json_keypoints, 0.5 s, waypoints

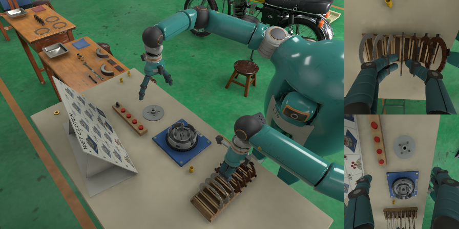R 524 -377 203, -1 -1 -100, -98 -19 1, 126, tips 0 -75 146, 12 74 147, -12 74 147. L 467 56 121, 1 -1 -100, -98 -19 -1, 14, tips 0 16 146, 12 -15 146, -12 -15 146. Base. Camera 863 310 848, -36 -59 -72, -86 51 1
{"right": {"points": [525.7, -376.0, 322.6, 595.9, -363.6, 201.6, 452.5, -391.3, 203.7], "thumb": [0.0, -74.9, 145.6], "index": [11.5, 73.7, 146.7], "middle": [-11.5, 73.7, 146.7]}, "left": {"points": [466.5, 56.7, 241.1, 450.8, 52.8, 121.0, 484.2, 59.2, 121.2], "thumb": [0.0, 16.1, 145.6], "index": [11.5, -14.9, 146.5], "middle": [-11.5, -15.0, 146.3]}, "base": [0.0, 0.0, 0.000]}

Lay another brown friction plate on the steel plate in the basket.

{"right": {"points": [525.8, -376.1, 322.4, 595.9, -363.7, 201.3, 452.5, -391.4, 203.5], "index": [11.5, 73.6, 146.8]}, "left": {"points": [466.6, 56.6, 241.1, 456.3, 53.8, 121.0, 478.8, 58.1, 121.2], "thumb": [0.0, 9.2, 145.7], "index": [11.5, -8.7, 146.5], "middle": [-11.5, -9.2, 146.4]}, "base": [0.0, -0.2, 0.000]}
